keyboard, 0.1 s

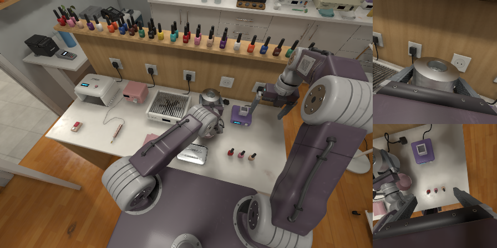R 345 543 401, 0 100 0, 97 0 -25, 110. L 144 710 649, 0 20 98, 100 3 -1, 107. Camera 875, 0 84 54, 100 0 0

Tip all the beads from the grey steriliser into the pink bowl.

L> a5 r16 s11 j2 x11
